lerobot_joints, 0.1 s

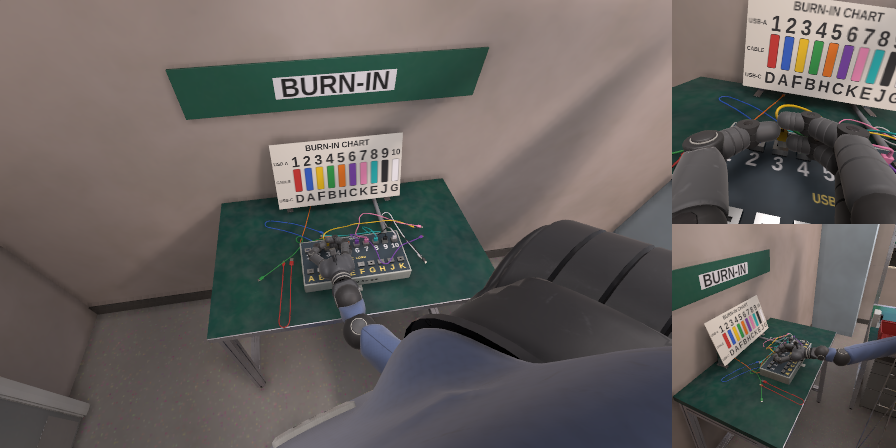R joints -21 12 -8 111 30 -18 95, 649 -384 100, 91 -33 -26, -33 -94 6, 1, tips 0 -16 160, 15 2 159, -15 13 161. Torso joints 942. Base. Head -35 50. Camera 115 -50 953, 53 -37 -77, -57 -82 0
{"j1.pos": -21.2, "j2.pos": 12.4, "j3.pos": -8.4, "j4.pos": 110.8, "j5.pos": 30.1, "j6.pos": -17.6, "j7.pos": 94.9, "grip.pos": 1, "thumb_x.pos": 0.0, "thumb_y.pos": -16.2, "thumb_z.pos": 160.0, "index_x.pos": 15.2, "index_y.pos": 1.6, "index_z.pos": 158.8, "middle_x.pos": -15.2, "middle_y.pos": 13.4, "middle_z.pos": 161.1, "t1.pos": 942.0, "forward.pos": 0.0, "left.pos": 0.0, "turn_left.pos": 0.0, "pan.pos": -34.9, "tilt.pos": 50.1}

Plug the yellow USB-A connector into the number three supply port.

{"j1.pos": -21.2, "j2.pos": 12.6, "j3.pos": -8.5, "j4.pos": 110.5, "j5.pos": 29.9, "j6.pos": -17.3, "j7.pos": 95.1, "grip.pos": 0, "thumb_x.pos": 0.0, "thumb_y.pos": -6.3, "thumb_z.pos": 153.4, "index_x.pos": 15.2, "index_y.pos": -2.6, "index_z.pos": 156.4, "middle_x.pos": -15.2, "middle_y.pos": 3.7, "middle_z.pos": 156.0, "t1.pos": 942.0, "forward.pos": 0.0, "left.pos": 0.0, "turn_left.pos": 0.0, "pan.pos": -34.8, "tilt.pos": 50.0}
